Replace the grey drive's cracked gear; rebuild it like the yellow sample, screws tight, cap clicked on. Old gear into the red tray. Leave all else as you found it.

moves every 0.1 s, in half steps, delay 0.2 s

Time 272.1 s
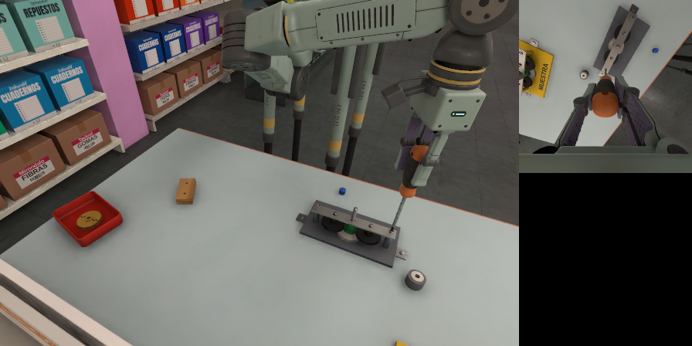C539 R564578348500600500519500598029e494542400

R500502500500500500500
hold
hold
R499496498
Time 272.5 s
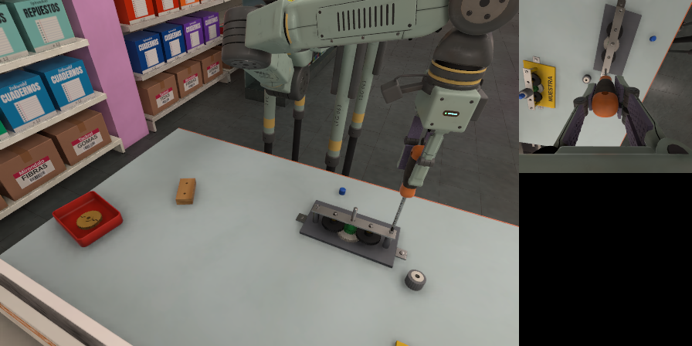C539 R564578348500600500525500597029e494542400

R499490498500492500500
R500488500498450501500
R502494499498406501500
R503500498501382502500
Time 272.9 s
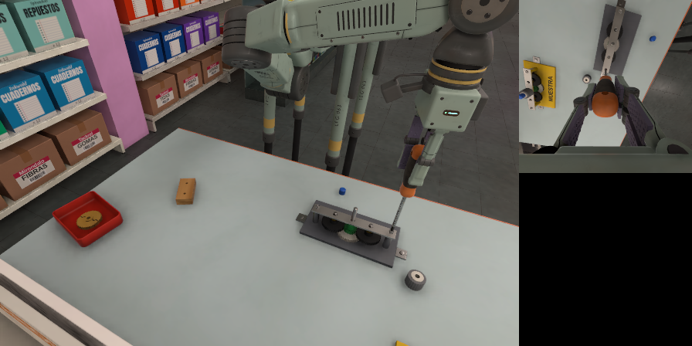C539 R564577348500600500519500598029e495542400

R502500496501376502500
R502500499500376500500
R501500502500376500500
R503500501500376500500e502532482
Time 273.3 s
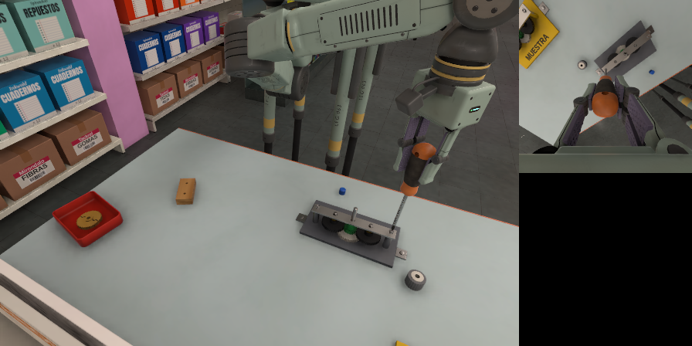C539 R564577348500600499441500580029e495548396

R503500501500374500500
R503500501500378500500
R503500501500378500500e502502499
R503500501500378500500
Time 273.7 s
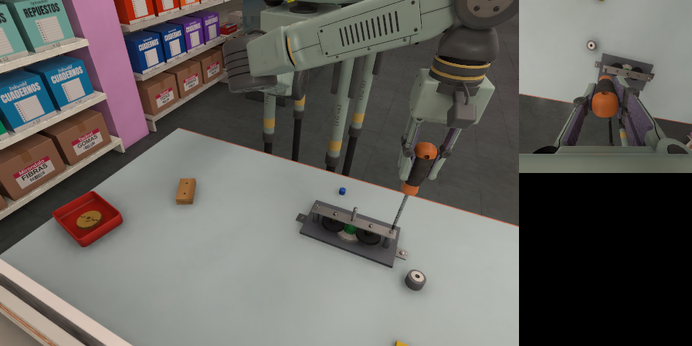C539 R565577348501600499400501505029e496554393

R501500502500376500500e501496502
R501500502500376500500e499496503
R499498503500376500500
R499498503500378500500e498496501
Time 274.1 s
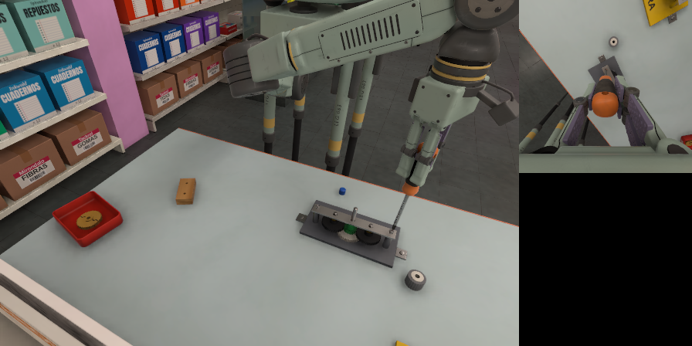C539 R565577348501600500433500426029e496553393

R499500503500378500500
R499500503500378500500e500498500
R498500501500376500500e499496503
R497500499500378500500
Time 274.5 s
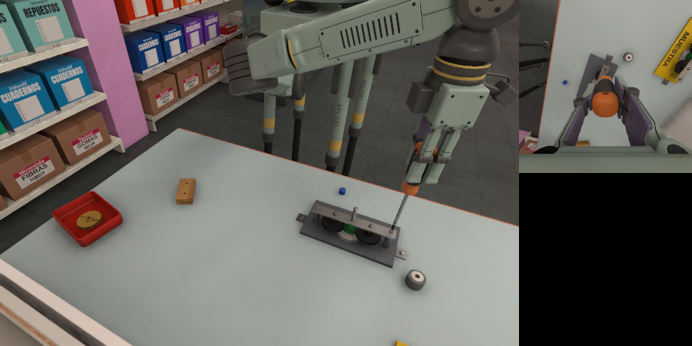C539 R565577349501600500514500401029e496553393

R497500502500378500500e499494503
R498500501500378500500
R498500501498384501500
R500506500500424500500e498508497
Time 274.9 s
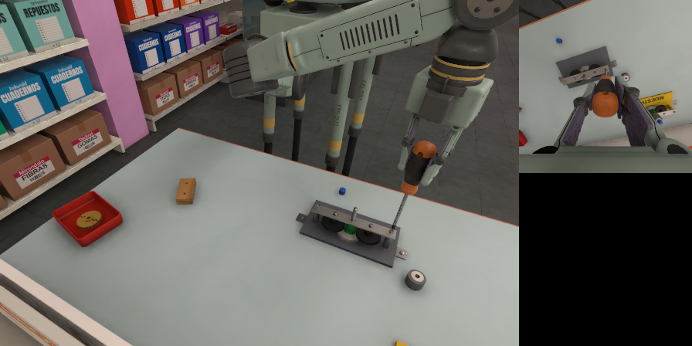C539 R564577349500600501585500447029e496553394

R499512498500478500500e493488507
R500508500500544500500e492472517
R501504502500594500500
R503502501500618500500e499480510
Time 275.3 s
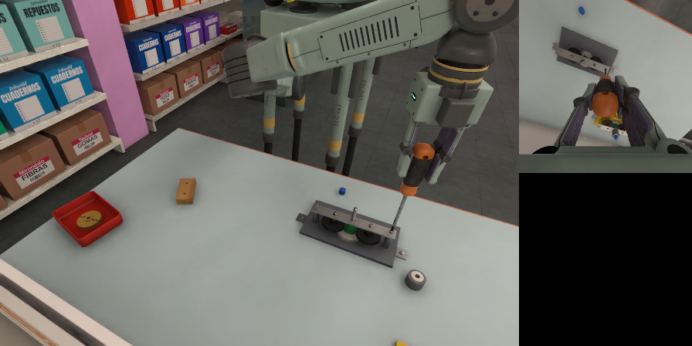C539 R564578349500600501599500483029e495551394

R502502499500624500500
R502502499500622500500
R501502497500622500500
R501502497500624500500e502488506
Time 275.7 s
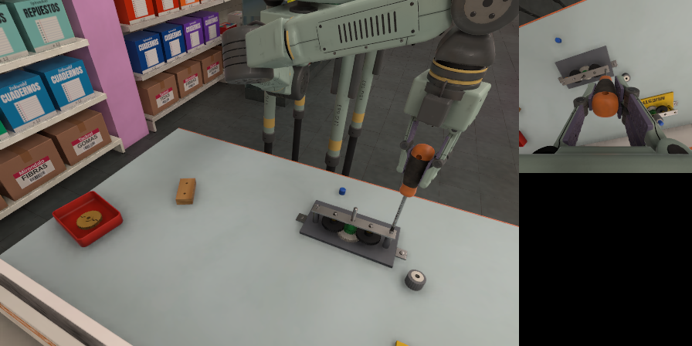C539 R565578349500600500556500417029e494547397

R501502497500624500500e501496502
R501502497500626500500e501504497
R501502497500624500500e500498500
R501502497500622500500e501504497
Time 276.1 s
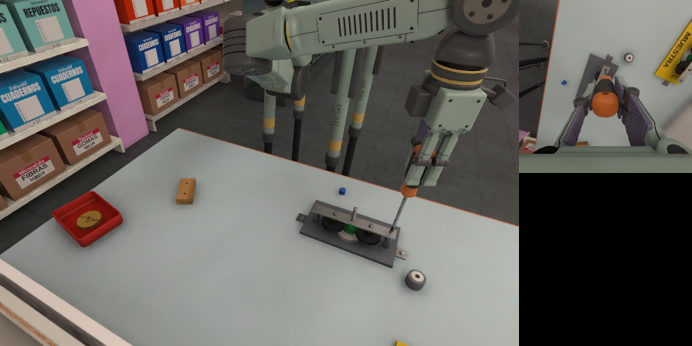C539 R565578348501600500470500405029e494545398

R499502498500622500500e500500500
R499502498500626500500e501498502
R499502498500626500500e499498503
R499502498500624500500e500500500
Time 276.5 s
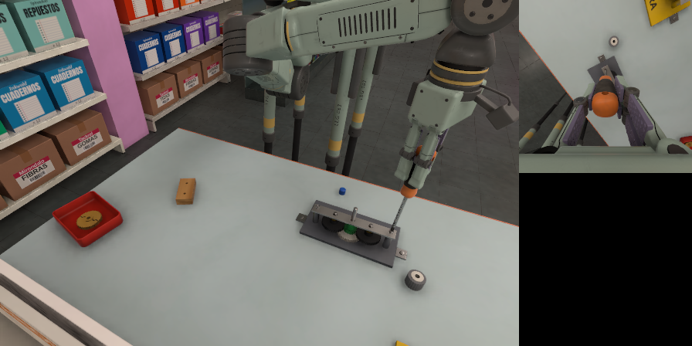C539 R565578348501600500408500461029e494545398

R497502499500624500500e499502498
R497502499500622500500e498498501
R497502499500622500500e499496503
R498502501500624500500e499502498
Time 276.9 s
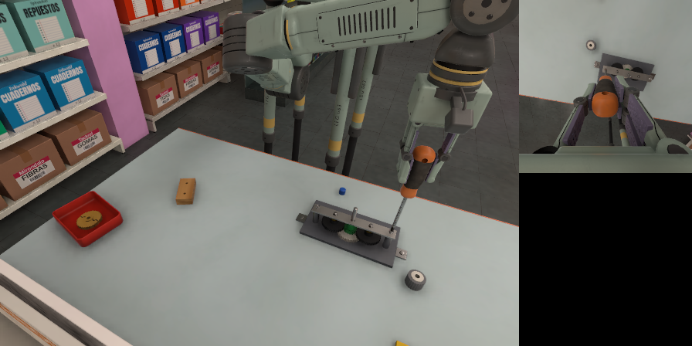C539 R564578348500600499412501547029e494544399

R498502501500622500500
R498502501500624500500
R498502501500616500500e500492504
R500502500499574503500
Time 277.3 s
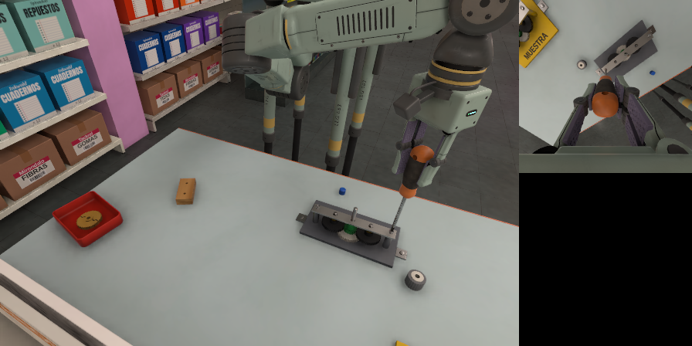C539 R564578348500600500481500598029e494542400

R500502500501532502500
hold
hold
R500496500
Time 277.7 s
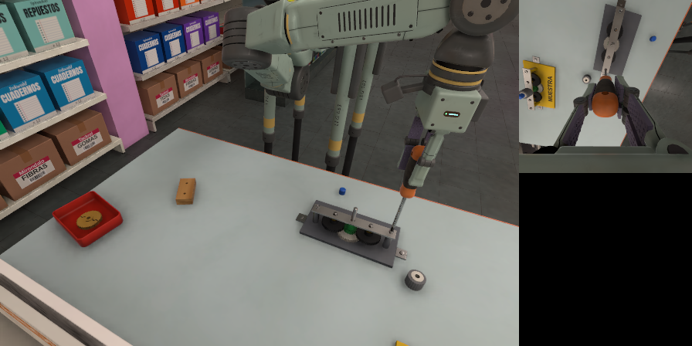C539 R564578348500600500525500597029e494542400

R500490500500490500500e502504496
R500488500500450500500e502514489
R501494497500406500500e502526484
R501500497500380500500
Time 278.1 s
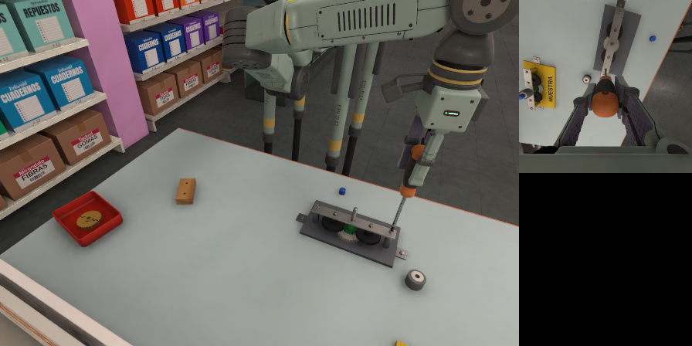C539 R564577348500600500520500598029e495543399

R502500499500378500500
R502498499498376501500
R503500498498376501500
R503502501500378500500
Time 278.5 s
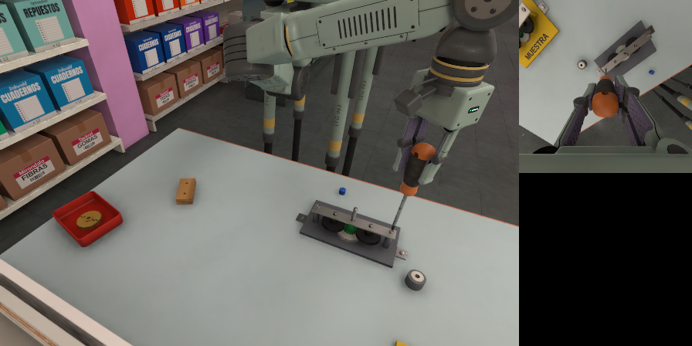C539 R564577348500600500441500581029e495549396

R503500501500378500500e505530482
R503500501500378500500e503512493
R503500501500374500500
R501500502500376500500e502502499
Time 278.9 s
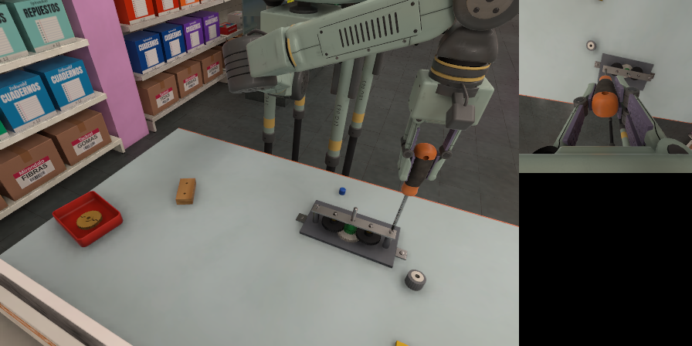C539 R565577348501600499400501506029e496554393

R501498502500376500500e499494503
R501500502500376500500
R499498503500376500500e498496501
R499500503500376500500e499494503
